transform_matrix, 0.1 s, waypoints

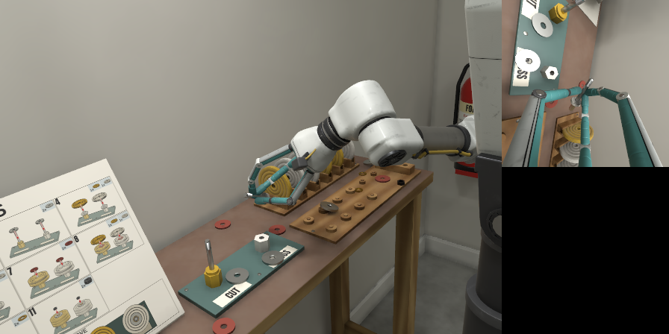R 475 59 108, 70 32 -64, 71 -26 65, 4, tips 0 -15 199, 4 2 199, -5 2 198. Base. Camera -159 565 515, 72 -57 -39, -65 -75 -10
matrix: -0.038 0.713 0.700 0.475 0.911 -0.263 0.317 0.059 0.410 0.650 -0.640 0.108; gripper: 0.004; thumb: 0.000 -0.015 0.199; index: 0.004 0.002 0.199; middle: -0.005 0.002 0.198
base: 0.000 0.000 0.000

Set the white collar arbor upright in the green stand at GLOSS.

matrix: 0.154 0.550 0.821 0.452 0.563 -0.732 0.384 0.073 0.812 0.403 -0.422 0.116; gripper: 0.000; thumb: 0.000 -0.001 0.194; index: -0.004 -0.009 0.194; middle: 0.001 -0.007 0.195
